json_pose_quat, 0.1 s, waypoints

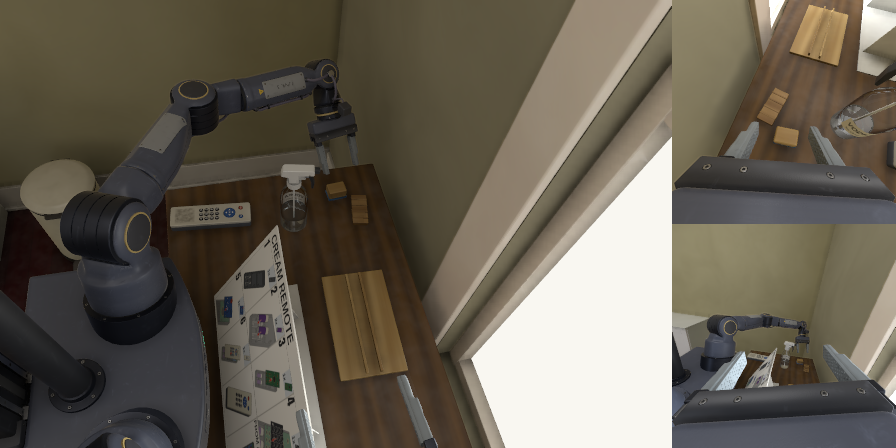R 378 -191 486, -5 99 -10, 97 7 22, 110. L 543 468 109, 14 -61 -78, -98 -22 -1, 71. Base. Camera 284 -318 1069, 18 53 -83, 97 -22 7
{"right": {"position": [0.378, -0.191, 0.486], "rotation": [0.431, -0.448, -0.590, -0.515], "gripper": 0.110}, "left": {"position": [0.543, 0.468, 0.109], "rotation": [0.206, 0.735, -0.591, 0.261], "gripper": 0.071}, "base": [0.000, 0.000, 0.000]}

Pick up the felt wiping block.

{"right": {"position": [0.377, -0.191, 0.487], "rotation": [0.431, -0.447, -0.590, -0.515]}, "left": {"position": [0.540, 0.466, 0.085], "rotation": [0.213, 0.712, -0.622, 0.247]}}
